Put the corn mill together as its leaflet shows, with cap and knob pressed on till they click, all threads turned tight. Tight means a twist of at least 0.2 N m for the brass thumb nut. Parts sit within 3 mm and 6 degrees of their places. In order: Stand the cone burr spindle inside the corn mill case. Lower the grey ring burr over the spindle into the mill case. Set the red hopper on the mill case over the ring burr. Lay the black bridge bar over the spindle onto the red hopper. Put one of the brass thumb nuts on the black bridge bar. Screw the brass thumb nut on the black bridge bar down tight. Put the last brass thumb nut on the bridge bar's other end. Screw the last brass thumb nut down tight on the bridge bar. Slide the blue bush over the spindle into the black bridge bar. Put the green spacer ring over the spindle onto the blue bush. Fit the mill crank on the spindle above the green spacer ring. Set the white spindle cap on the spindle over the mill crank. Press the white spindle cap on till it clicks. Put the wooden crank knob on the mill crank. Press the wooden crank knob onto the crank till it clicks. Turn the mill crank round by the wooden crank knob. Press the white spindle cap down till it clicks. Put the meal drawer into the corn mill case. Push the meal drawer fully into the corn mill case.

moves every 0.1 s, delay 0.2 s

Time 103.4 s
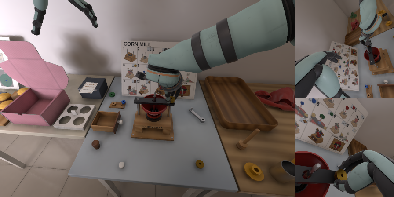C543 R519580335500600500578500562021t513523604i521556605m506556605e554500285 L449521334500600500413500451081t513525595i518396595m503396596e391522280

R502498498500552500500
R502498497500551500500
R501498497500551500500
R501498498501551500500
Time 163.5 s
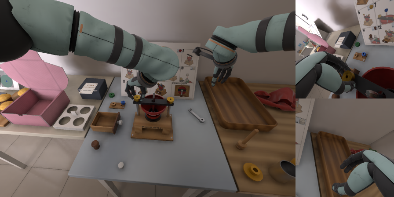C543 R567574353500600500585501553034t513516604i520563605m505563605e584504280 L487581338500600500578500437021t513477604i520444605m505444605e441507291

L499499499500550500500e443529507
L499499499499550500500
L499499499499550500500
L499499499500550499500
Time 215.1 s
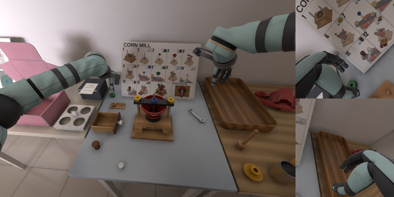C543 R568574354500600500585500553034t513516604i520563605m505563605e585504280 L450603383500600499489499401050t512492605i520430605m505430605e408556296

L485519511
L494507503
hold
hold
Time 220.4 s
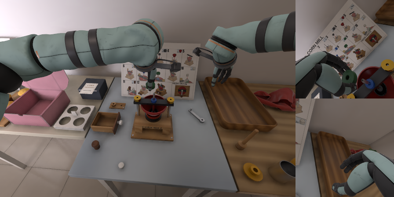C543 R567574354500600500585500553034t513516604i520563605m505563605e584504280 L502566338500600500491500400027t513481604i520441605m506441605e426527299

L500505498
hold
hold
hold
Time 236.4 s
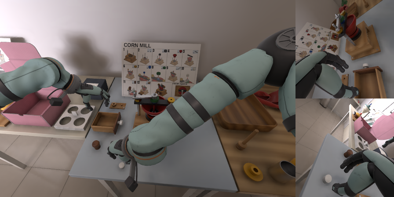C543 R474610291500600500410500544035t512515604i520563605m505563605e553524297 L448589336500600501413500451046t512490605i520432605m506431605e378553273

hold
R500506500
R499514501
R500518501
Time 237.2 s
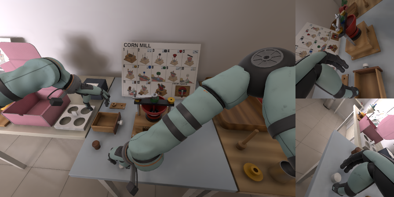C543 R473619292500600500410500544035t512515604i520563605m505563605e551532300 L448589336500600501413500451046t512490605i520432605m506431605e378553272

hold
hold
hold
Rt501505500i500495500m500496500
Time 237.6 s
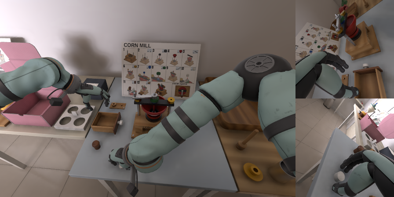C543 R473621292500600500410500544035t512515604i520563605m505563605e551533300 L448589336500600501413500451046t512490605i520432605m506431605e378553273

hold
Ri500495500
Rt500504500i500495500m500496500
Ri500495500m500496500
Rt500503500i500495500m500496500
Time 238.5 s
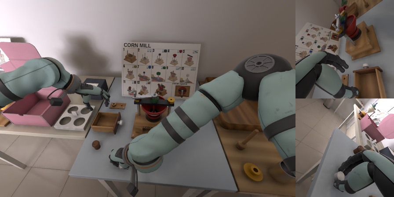C543 R473621292500600500410500544018t513523604i520552606m505554605e551533300 L448589336500600501413500451046t512490605i520432605m506431605e378553273

Rt500498500m500496500
Rm500494500
Rm500494500
Rt500506499i500498499m500499499
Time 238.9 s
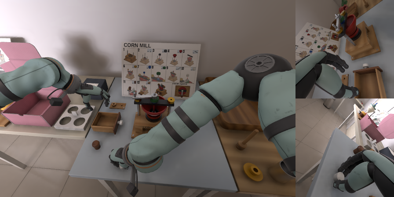C543 R473621292500600500410500544017t513521605i520551606m505550606e551533300 L448589336500600501413500451046t512490605i520432605m506431605e378553273

Rt501512498i500495499m500499498
Rt501513497m500499497
R502492499i499495499m500496498
R503481501500502501500t501512497i498494498m499494498
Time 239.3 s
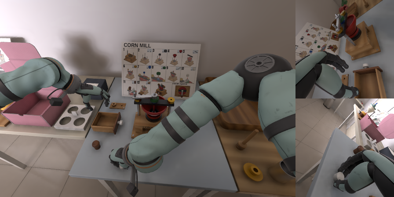C543 R473621292500600500410500544014t513524604i521550606m506550605e551533300 L448589336500600501413500451046t512490605i520432605m506431605e378553273

R506470506500504501500t501513497i498492497m499493497
R512462515500507500500
R516459520500509500500
R517459524500509500500t501515495i499492497m500493497e517463484
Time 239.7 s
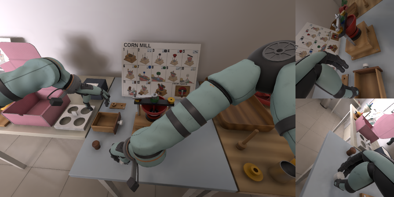C543 R476609295500600500413500549013t513524605i520550605m505549605e556523297 L448589336500600501413500451046t512490605i520432605m506431605e378553273

R519461526500509500500t501517495i498491497
R520462527500510500500t501513496i499493498m500495498
R520463527500510500500
R520463528500509500500i499493497
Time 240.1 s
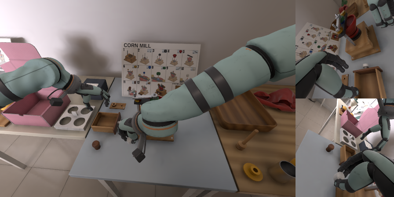C543 R483592307499600500421499562013t512524605i520550605m505549605e565508290 L448589336500600501413500451046t512490605i520432605m506431605e378553273

R521464529500509499500t501514496i498492497m500494497
R522465529501510499500
R522467530501510500500t502516495i498492497m500493497
R523469531500509500500t502518494i498491496m499492496
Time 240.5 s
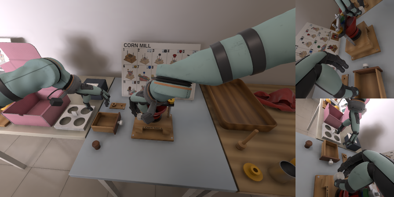C543 R492577320499600500431499572013t512524604i520550605m506549605e572500282 L448589336500600501413500451046t512490605i520432605m506431605e378553273

R523474530500509500500t502516495i499492497m499493497
R521481528500508500500t502518494i499491496m499492496
R515492521500506500500i498490496
R508505510501504500500t502518494
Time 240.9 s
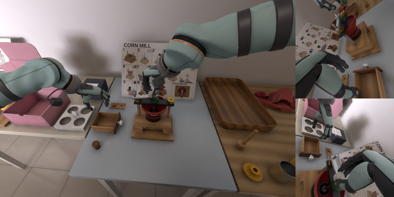C543 R502566334499600500441500581012t512524604i520550605m505549605e578499280 L448589336500600501413500451046t512490605i520432605m506431605e378553273

R503510503t502515495i498492497m500493497
Rt502513496i499493498m500495498
hold
hold
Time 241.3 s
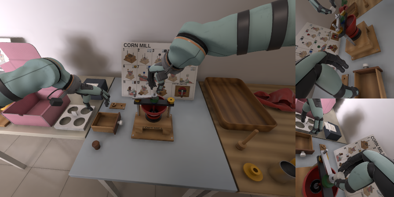C543 R504569337499600500444499583013t513524604i520550605m505549605e578501281 L448589336500600501413500451046t512490605i520432605m506431605e378553272

R500499499t501516495i498491497m499493497
R499501500t501517495i498490497m499492497
R499504499i498490496
R500506499
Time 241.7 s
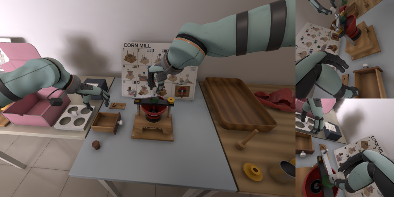C543 R503569337499600501444499583012t513524604i520550605m505549605e577501281 L448589336500600501413500451046t512490605i520432605m506431605e378553273

R501506499
R502507498
R502506498
R501504499
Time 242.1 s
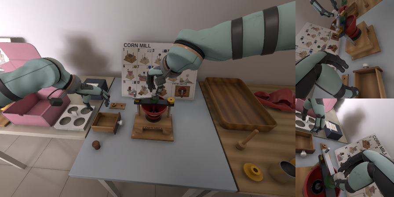C543 R503572337499600501444499583012t512524604i519550605m505549605e577502282 L448589336500600501413500451046t512490605i520432605m506431605e378553272

R501503499t502520493i498489496m500492496
Rt503522492i498488496m500491495
R501501499t503525490i498487495m500489494
R501498499t503524491
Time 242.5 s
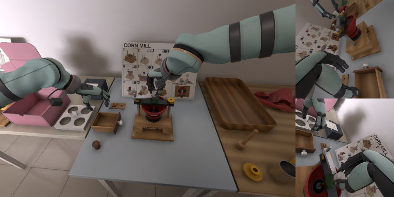C543 R503573338499600501444499583012t512525604i519550605m505549605e577502283 L448589336500600501413500451046t512490605i520432605m506431605e378553273

hold
hold
Rt503522492i498488495m499490495
Rt502520493i498489496m500491496
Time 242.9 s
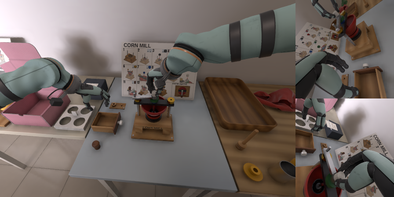C543 R503573337499600501444499583012t512525604i520549605m505549605e577502283 L448589336500600501413500451046t512490605i520432605m506431605e378553273

Rt501513496i499493497m500494497
R501498499t501504499i500498499m500498499
Rt500499500i500501500m500501500
R501496498t500499500m500501500
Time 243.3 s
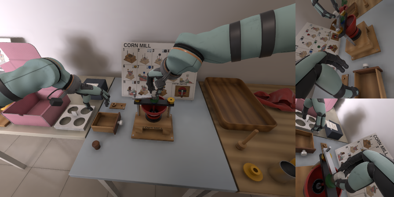C543 R503573337499600501444499583013t512524604i520550605m505549605e577502283 L448589336500600501413500451046t512490605i520432605m506431605e378553273

R501495498t500499500i499502500m500502500
R501493498499500499500t500498500i500502500m500502500
R502491498t500495500i500506500m500508500
R501491498t501495500i500508500m500509500
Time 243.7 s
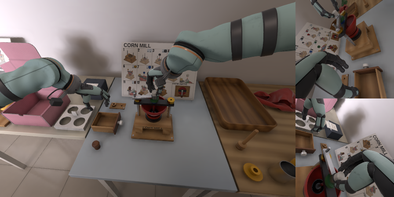C543 R503571337500600500444500583017t512522605i520552605m505551605e577502282 L448589336500600501413500451046t512490605i520432605m506431605e378553272

R501491498t501497500i500506500m500507500
Rt501500500
R501497499
hold
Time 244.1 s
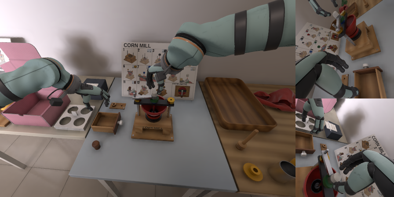C543 R503568337500600500444500583029t513518604i520559605m505560605e577501281 L448589336500600501413500451046t512490605i520432605m506431605e378553273

hold
Rt500504500i500497500m500497500
Rt500506500i500495500m500495500
Rm500495500
Rt500505500i500495500m500495500
Rt500504500i500495500m500495500
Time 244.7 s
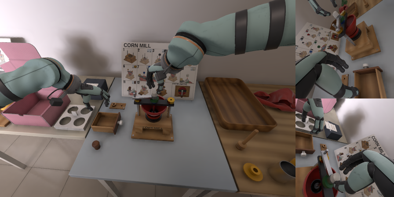C543 R503568337500600500444500583021t513523605i520556605m505557605e577501281 L448589336500600501413500451046t512490605i520432605m506431605e378553273

Rt500504500i500495500m500495500
Rt500504500i500495500m500495500
Rt500504500i500495500m500495500
Rt500505500i500495500m500495500
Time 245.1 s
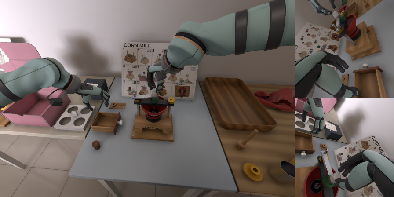C543 R503568337500600500444500583011t513527605i520551605m505551605e577501281 L448589336500600501413500451046t512490605i520432605m506431605e378553273

Rt500505500i500495500m500495500
Rt500505500i500494500m500495500
Rt500505500m500496500
Rt500504499i499497499m500498499
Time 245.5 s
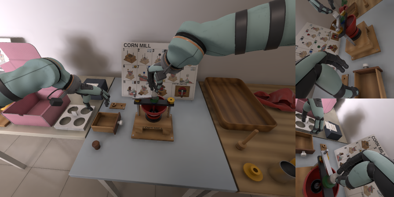C543 R503568337500600500444500583000t513532605i520545606m505545606e577501281 L448589336500600501413500451046t512490605i520432605m506431605e378553273

R501501499t500508497i499495498m500496498
R501505499t500507497
R501506499t500505499i499497499m500497499
R501507499
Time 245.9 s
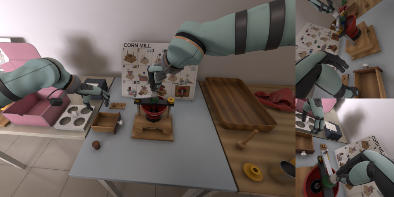C543 R503569337500600500444500583000t513536604i520542605m506542605e577501282 L448589336500600501413500451046t512490605i520432605m506431605e378553273

R501510499500500499500
R502511499t501509497i499497499m499497499
Rt501511496i499496499m499496499
R502511500t501508497i500498499m500498499
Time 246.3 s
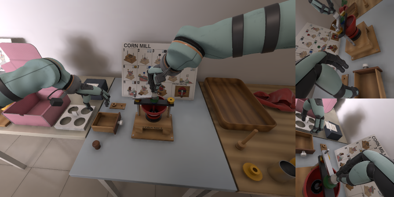C543 R503570338500600501443499582000t512535605i519540605m505541604e577502283 L448589336500600501413500451046t512490605i520432605m506431605e378554274

hold
hold
R503505500499501500500
R503499500498501500500
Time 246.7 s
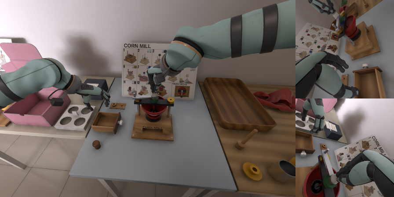C543 R503570338500600501443499582000t512535605i519539604m505541604e576502283 L448589336500600501413500451046t512490605i520432605m506431605e378554274

R502493499
R502487498t501507498m499498500
R502488497m499498499
Rt501508498
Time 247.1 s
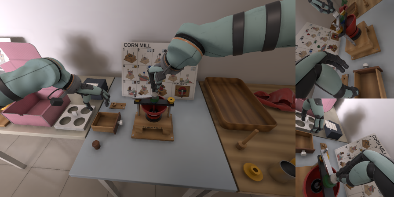C543 R503568337500600499444501583000t512535605i520539604m506541605e577501281 L448589336500600501413500451046t512490605i520432605m506431605e378553272

hold
Rt501509497m500497499
Rt501508497m500498499
hold
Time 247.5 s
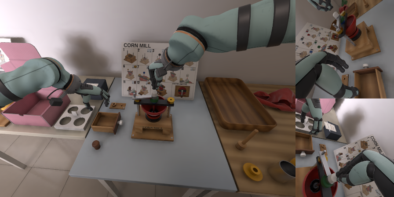C543 R504566337500600499444501583000t512535605i520539604m505541605e577500281 L448589336500600501413500451046t512490605i520432605m506431605e378553273

Rt501507498i499500500
Rt501504499i500501500m500499499
Rm500499500
Rt501503499i501501500
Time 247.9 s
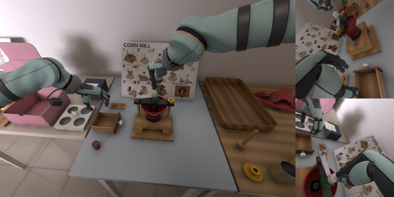C543 R504566337500600499444501583000t512535605i519540605m505541605e577500281 L448589336500600501413500451046t512490605i520432605m506431605e378553272

Rm500499500
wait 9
Ri500502500
hold
hold
Rt500504499
hold
hold
R510487498500502500500e504494493 L499504488500499500500m500501500
R520474497500504500500t500503498 L498510477500498500500
R527465494501506500500t500503498 L497515468500498500500
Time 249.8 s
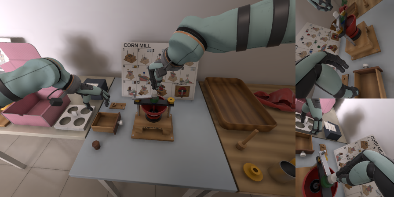C543 R505564337500600499445501584000t512534605i520540605m505542605e578499279 L448590334500600501413500451046t512490605i520432605m506431605e376553271

R531460494501507500500t500503499 L496518463499497500500
R534459494500507500500t501505499i501501500m500498499 L496521462499496500500
R534461495500506500500t501506499 L496523464500497500500
R530470496500505500500t501505499 L497522472500498500500
